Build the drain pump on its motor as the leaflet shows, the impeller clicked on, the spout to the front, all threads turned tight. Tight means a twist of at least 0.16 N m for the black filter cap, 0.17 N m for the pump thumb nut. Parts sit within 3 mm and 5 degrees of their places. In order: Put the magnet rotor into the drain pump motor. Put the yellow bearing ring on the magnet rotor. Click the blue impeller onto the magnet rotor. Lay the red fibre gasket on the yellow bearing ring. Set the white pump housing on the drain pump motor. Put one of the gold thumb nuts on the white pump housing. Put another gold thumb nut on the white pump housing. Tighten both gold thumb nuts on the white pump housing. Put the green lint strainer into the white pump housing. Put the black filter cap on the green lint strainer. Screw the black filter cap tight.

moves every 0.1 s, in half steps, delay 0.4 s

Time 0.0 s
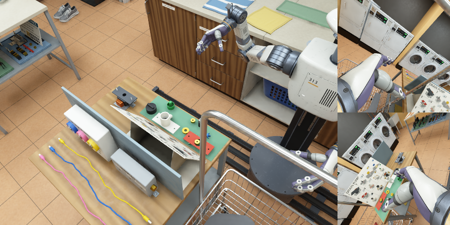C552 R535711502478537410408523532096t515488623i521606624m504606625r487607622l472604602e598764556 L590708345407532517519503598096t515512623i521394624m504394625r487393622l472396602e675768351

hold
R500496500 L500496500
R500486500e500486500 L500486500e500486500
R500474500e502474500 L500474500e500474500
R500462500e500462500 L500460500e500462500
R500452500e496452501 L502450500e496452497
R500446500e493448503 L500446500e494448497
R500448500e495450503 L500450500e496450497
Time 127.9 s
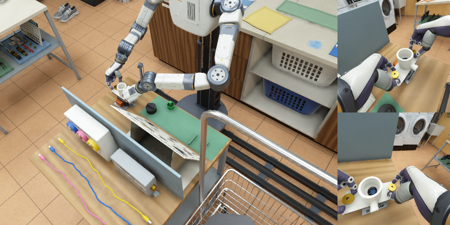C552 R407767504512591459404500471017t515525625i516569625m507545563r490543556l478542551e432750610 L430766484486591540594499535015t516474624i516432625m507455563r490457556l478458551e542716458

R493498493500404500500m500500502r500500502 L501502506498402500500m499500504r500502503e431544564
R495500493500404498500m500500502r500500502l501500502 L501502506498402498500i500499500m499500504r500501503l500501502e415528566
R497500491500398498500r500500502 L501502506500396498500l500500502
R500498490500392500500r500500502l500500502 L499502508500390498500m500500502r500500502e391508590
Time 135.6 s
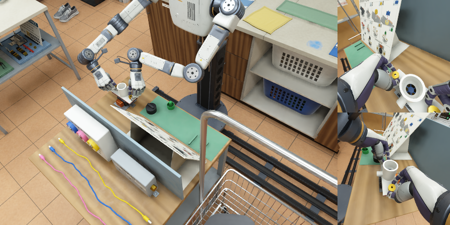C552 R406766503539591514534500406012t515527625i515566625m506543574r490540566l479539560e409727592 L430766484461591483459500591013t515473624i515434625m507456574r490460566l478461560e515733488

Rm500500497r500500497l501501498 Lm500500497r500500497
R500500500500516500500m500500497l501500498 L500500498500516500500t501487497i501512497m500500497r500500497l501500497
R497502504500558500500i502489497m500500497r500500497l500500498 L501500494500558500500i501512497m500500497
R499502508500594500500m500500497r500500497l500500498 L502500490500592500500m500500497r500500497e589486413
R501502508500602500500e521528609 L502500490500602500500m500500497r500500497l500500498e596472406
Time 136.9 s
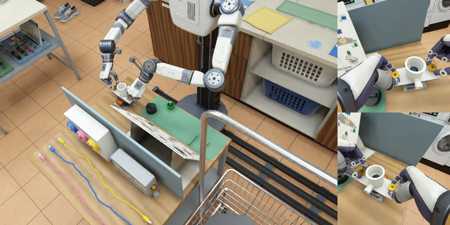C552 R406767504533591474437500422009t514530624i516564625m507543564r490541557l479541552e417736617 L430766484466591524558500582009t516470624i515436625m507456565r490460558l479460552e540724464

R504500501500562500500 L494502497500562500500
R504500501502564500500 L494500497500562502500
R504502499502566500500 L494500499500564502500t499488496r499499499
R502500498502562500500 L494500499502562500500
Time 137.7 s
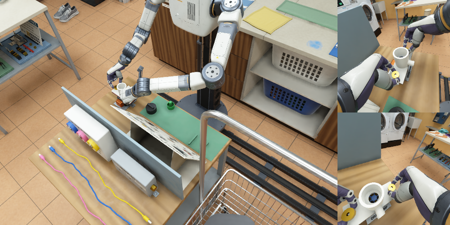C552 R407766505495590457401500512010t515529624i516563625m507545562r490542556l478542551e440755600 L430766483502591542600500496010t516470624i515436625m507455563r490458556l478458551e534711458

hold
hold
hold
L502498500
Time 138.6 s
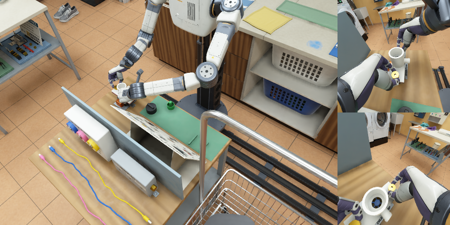C552 R407766504487590459404500530010t514529624i516563625m507545562r490542556l478542551e445756593 L430766484510590542597500477010t515470624i515436625m507455563r490458556l478458551e529712461

R496500499502474500500t500501500i500499500r500499500l500500501 L502500498498474500500t500499500i500501500
R494500499500454500500t499498500i500502500r500499500e461486553 L504500499498454500500t500502500i500498500
R494500499500440500500t499496500i500504500 L506500499500440500500t500504500i500496500e552494478
R494502501500432500500 L506502501500434500500e550516490
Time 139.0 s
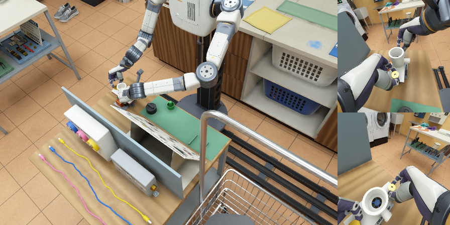C552 R407766504487590459404500529010t515529624i515563625m507545562r490543556l478542551e445756593 L430766483510590542598500478010t514470624i515436625m507455563r490458556l478458551e529712461

R496502499500428500500 L505502505502430500500e543544507
R496500499500426500500t500499500m500499503r500499502l501500501 L503498505500428500500
R496500497500424500500i500502501m500499506r500497503l501498505 L504498503500426500500t501501500m500501505r500500503l500502504
R494500497500422500500t501500500r500499506l501499504 L502500500500424500500m500501506r500501504l500501503
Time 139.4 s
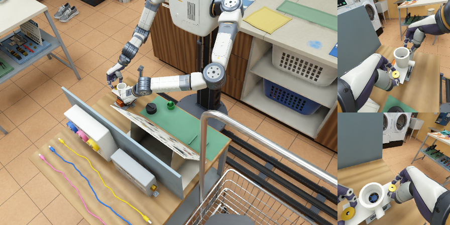C552 R406766504501591458400499497015t514525624i515566625m507545562r490542556l478542552e438753602 L430766483496591542599500511014t514473624i515433625m507455563r490458556l478458551e536711458

R495500495500416498500t501500500m500500506r500500504l500499502 L502502502500416500500
R495500495500408498500m499500506r500500503l501498503 L502500502498408500500i500499500m500500504r500500503l501500502
R495500495500404500500r500500502l501498503 L503500505498404500500r500500503l500500502
R495498495498406500500m500499503r500500502 L501500506500404500500t500501500m499500502r500499503l501502503e427536565
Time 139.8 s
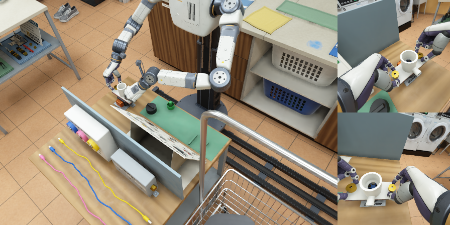C552 R406767504521591464415499447017t514524624i515569625m507544566r490540559l478540554e426745614 L431766484476591535581499558016t515475624i515431625m507456565r490458557l478459553e543719460

R497498493498404500500m500500502r500500502 L501502508500402498500m499500502r500500502l501502503e412520567
R499500492500396500500r500500502l500501501 L499502506498396498500t500501501m499500502r500500502l501501503e398514583
R502498490500398500500 L501504508498398498500m500500502r500500502e398506585
R501494492498434498500 L501502508498434498500m500500502r500500502e430496556
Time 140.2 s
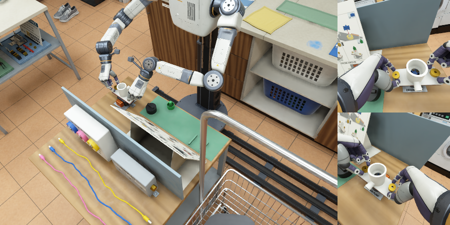C552 R406767504538591485463501407018t515524624i516569626m506544573r490540563l479538558e413732615 L431766484460590514531499595017t515475624i515430625m507456570r490458561l478459555e538732470

Lm500500502r500501501l500500501
R502500502r500500501 L502500500500496498500r500501501
R504500503500500502500
R500500500 Lr500501501
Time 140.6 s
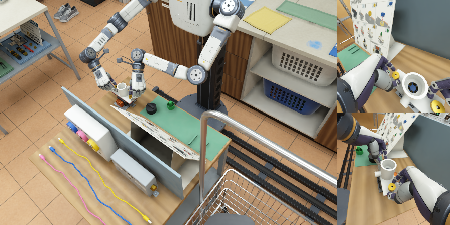C552 R406767503540591512530500405018t515524624i516569626m506544574r490540565l479539559e408726597 L431766484460590485464499593018t515476625i515430625m506456572r490458564l479461559e520735486

hold
hold
Rt500505500i500494500 Lt500494500i500504500
hold
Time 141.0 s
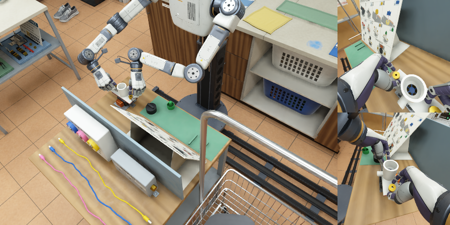C552 R407766503539591514535500406018t515524624i516569626m506544574r490540566l479539559e408725593 L431766484461591483459500591018t515476625i515430625m506457574r490459565l478461559e516735488

Rt500505500i500494500 Lt500494500i500504500
Rt500501500i500497499 L500500500t500500499i500504500
Rt501506498i501492497m500500499r500501499l500500499 Lt500497499i500501500
Rt501511497i501488496m500500497r500500497l500500497 Lt501492498i501505499m500500499r500500499l501500499
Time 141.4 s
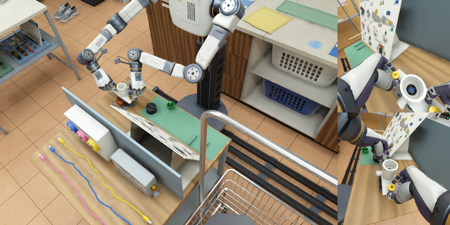C552 R406766503539591514534500406014t515526624i516567626m506544574r490540566l479539559e408725593 L431766484461591483459500591015t515474625i515431625m506457574r490460566l478461559e516734488

Rt501514496i501487496l501500497 Lt501487497i501509497m500500497r500500497l501500497
Ri502487496m500500497r500500497 Lt501491498i501506498
R500500502500510500500t501514496m500500497r500500497l501501498 L500500498500510500500t501490497i501506498m500500497r500500497
R499502504500552500500i502486496m500500497r500500497l500500498 L501500494500550500500m500500497r500500497l501499497
R501502508500592500500m500500497r500500497l500500498e515530608 L502500490500592500500i501507498m500500497e587486412
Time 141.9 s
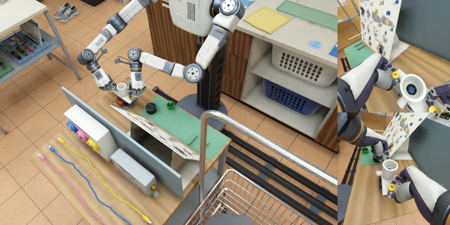C552 R406767503539591514534500406011t515528624i516563625m506544573r490540565l479539558e408725593 L431766484461591483459500591012t515472624i516435625m506457574r490460566l478461559e516734488

R502500510500606500500i502487496m500500497r500500497l500500498e540552606 L502498488500608500500t501489498i501509498m500500497r500500497e601472400
R503502509500602500500e552556579 L500498488500604500500t501488497i501510498m500500497r500499497l500500498e591462413
R503502507498600500500t503512497m500500497r500501498l500501498e554552557 L498500490502600500500t500486496i501511497m500500497l500500498e579456425
R505502507498600500500 L495500491502600500500m500500497r500499497l500500498e565444433
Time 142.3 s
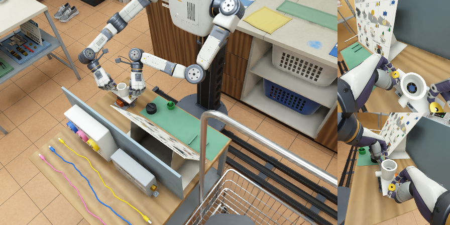C552 R406767503541591509521500402010t515529624i516563625m506544569r490540561l479540555e408727598 L430766484460591488472500596009t515470624i516436625m506456570r490460562l479461556e519735485

R505502505498598500500m500500497r500501498 L495500493502600502500m500500497l500499498e544436442
R506500503498588500500 L495500493502590502500m500499498r500499498
R504500503498576500500m500501498r500501499l500501499 L495500495502576502500
R504500503500568500500 L495500495502566500500
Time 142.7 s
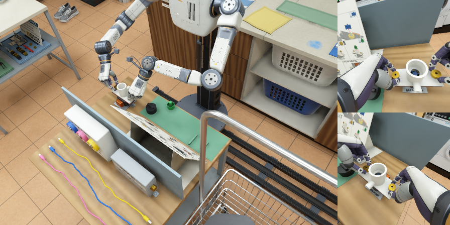C552 R406767504536591480451500413009t513530624i516564625m506544566r490540559l479540553e417736615 L430766484463591518543499590009t516471624i516437625m506456566r490459559l479460553e537728467

R504500503500568500500 L495500495500564500500r499498499l500499500
R504500501500566500500t504513497r499501499 L492500497500564502500
R506500499502564500500 L492498497500564502500
R506500499502564500500 L492498499502564500500
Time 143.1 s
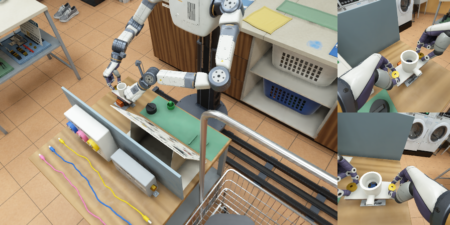C552 R407767504518590461410499457009t513529624i516563625m506544563r490541557l478541552e430748613 L430766483481591537588499548009t516470624i516436625m506456563r490458557l478459551e542716458

R504500499500558500500e528506438 L492500501502558500500
R502500498500536500500 L494498501502538502500
hold
Rt503512497i501488496r500501500 L498498500
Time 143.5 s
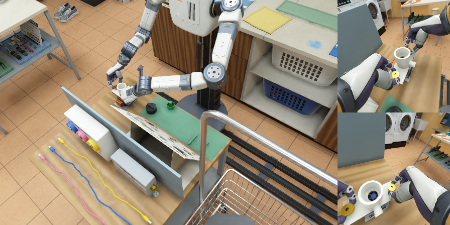C552 R407767505501590457400500497010t514529624i516563625m506545563r490542556l478542551e443755601 L430766483496591542599499510009t516470624i516436625m506455563r490457556l478458551e536711458

Lt499486496
Rt503511497i501489497 Lt499487496
R498500500500488500500t502505499i501495499 L498498500500488500500t499494499i501505499
R498500500500470500500t500499500i501500500r500499500 L500498498500470500500t500501500i500499500
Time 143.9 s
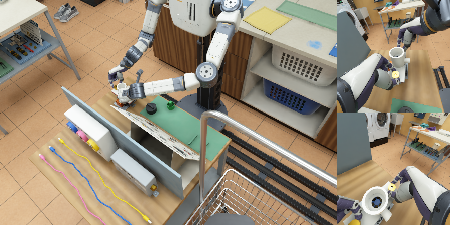C552 R407767505487590459404499530010t514529624i516563625m506545563r490542556l478542551e447756593 L430766483510590541597500477010t516470624i516436625m506455563r489457556l478458551e528712462

R496500499500452500500t500498500i501502500e461488555 L503500496498452500500t501502500i500497500
R494500499500440500500t499496500i500504500 L504500499498440498500t501503500i500496500
R494500501500436500500t500496500 L506500503500436500500e543496483
R496500501500434500500i500503500 L507502505502434500500i500499500e542534503
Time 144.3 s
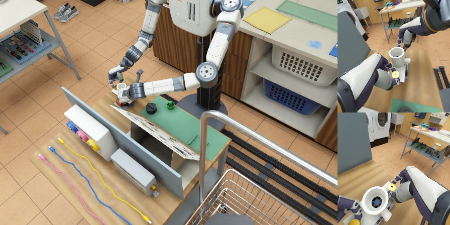C552 R407767504488590459404499527010t515529624i515564625m506545563r490543556l478542551e446756594 L429766483509590542598500480010t516471624i516436625m506455563r489457556l478458551e529712461

R496500499500430500500t500499500i500502500m500499504r500499502l500499501 L505502505502430500500t500502500m500500501r500501501l500500501e534556517
R494500497500426500500m500499506r500499506l501498505 L504500501500426500500t499501500i499499500m500501505r500502504l501502503
R494502497502424500500i499501500l500499504 L504500501498424500500t499501500m500500506r500501503l500501503
R494502497502418500500m500500506l500499503 L502500502498416500500i499498501m500500506r500501506l501502505
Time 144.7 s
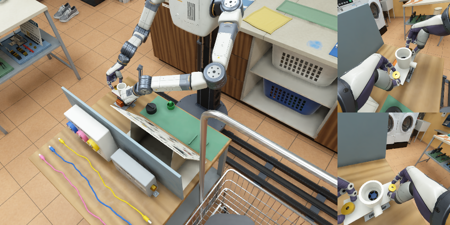C552 R407767504504590458401499488016t514525624i516567626m506545563r490542556l478542551e437753606 L430766483493591541598499519015t516474625i516433625m506455563r489457556l478458551e538710457

R495500495500410498500m500500505r500500502l500500502 L503500505500408500500m500500502l500501503
R493500495500404498500m500500505r500500502 L503500507500402500500m500500502r500500504e443554564
R493500493500404500500m500500502r500500502l501500502 L503502507498402500500m500500502r500500502l500500502e423534563
R495500491500402500500m500500502r500500502 L499502506498400498500r500500502
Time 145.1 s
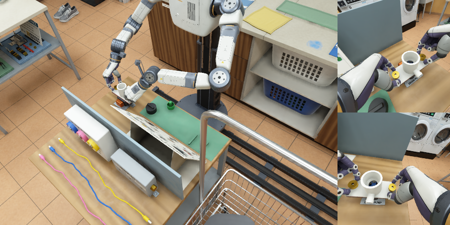C552 R407767504524591466419499441018t515524624i516569626m506544568r490541561l478540555e424743616 L430766483474591533577499564017t516476625i515432625m506456567r490459559l478460553e543721461

R500500490500394498500r500500502l500500502 L499502508500394498500m500500502e397518587
R502496490498400498500 L500502510500402498500m500500502l501500501e400502581
R503494494496438499500 L501502508498438498500m500500502r500501501l501500501e435492551
Lm500500502
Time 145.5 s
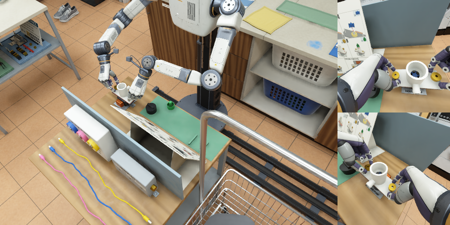C552 R407767504539591485464500407018t515524624i515570626m506544573r490541563l478540557e411731613 L430766484459590513530499595018t515476624i515430626m506456570r490459563l478461556e533732473

R502500502 Lr500501501l500500501
Rl501499501
Rt501502500i500497500 Lt499497500i500504500
Rt500505500i500494500 Lt500495500i501507500
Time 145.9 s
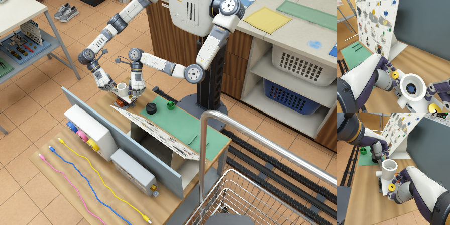C552 R406767503540591513533499406018t515524624i515570626m507544574r490541565l478540559e408726593 L430766484461590484461499592018t515476625i515430626m507456573r490459565l478461559e516734487

Lt500495500
Rt500504500i500495500 Lt500498499i500504499
Rt500502499i500497499 Lt500494498i500507498m500500499r500500499l501500499
Rt501507498i501492497m500500498r500500499l500501498 Lt501489497i502512496m500500497r500500497l501500497
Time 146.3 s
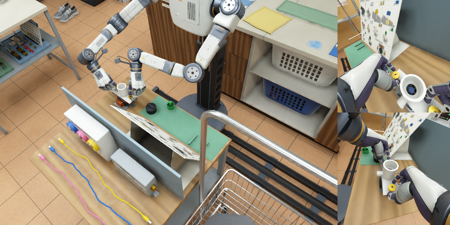C552 R407767503539591514534499406017t515524624i515569626m507544574r490541566l479539560e408726593 L431766484461591483459500591017t515475625i515431626m507457574r490460566l478461559e515733488

Rt501512497i502487496m500500497r500500497l501500497 Lt501486496i502514495
Rt501514497i502487496 Li502513496m500500497r500500497
Ri502487496m500500497r500500497l501500497 Lm500500497r500500497l501499498
R499500504502534500500t501514496m500500497r500500497 L500500498500534500500i502513496m500500497l501499498
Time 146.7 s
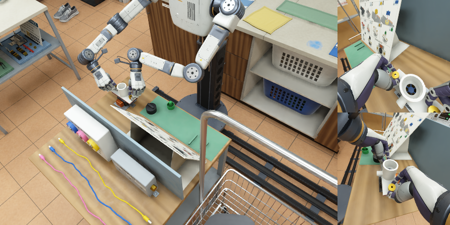C552 R406767503539591514534499406012t515527625i515565626m507544574r490541566l479539560e408726593 L430766484461591483459500591012t515472624i515435626m507456574r490460566l478461559e515733488

R499502506502580500500m500500497l500500498 L501500492500580500500m500500497r500500497l500499498
R503500509500604500500m500500497r500500497l500500498e533550611 L502498490500606500500e598478402
R505500509498606500500e561572587 L499498492500606500500m500500497r500499497l500500498e596464406
R503502509498604500500t503512497m500500497r500501497l500501498e571572562 L497500491502604500500e586454418
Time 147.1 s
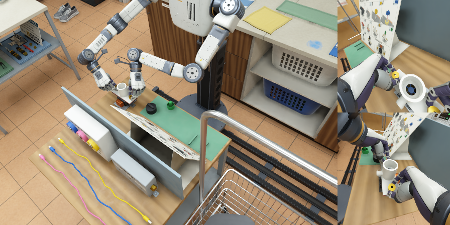C552 R406767503539591514534499406010t515529624i515563625m507544571r490540563l479539557e408726593 L430766484461591483459500591010t515471624i515437625m507456570r490460562l479460556e515733488

R503500507498604500500e571562537 L497500493502604500500m500500497r500499498l500499498e572446430
R505500505498604500500i502486496m500500497r500501498l500501498 L497500495502606500500
R505500505498594500500 L497500495502594502500m500499498r500499498l500499498
R504498503498578500500m500501498r499501498l500501499 L496500497502578502500
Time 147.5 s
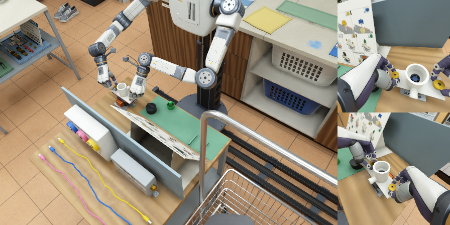C552 R407767504540591489473500404009t513530624i515563625m507544568r490540559l479539554e414735611 L430766484459591508521500598010t515471624i515437625m507456567r490460559l478459554e531730472

R504500503500568500500 L496500497502566500500
R504500501500564500500 L496500497502564500500r500498499
R506500501500564500500 L494498497502562500500
R506500501500564500500 L494498499500562500500
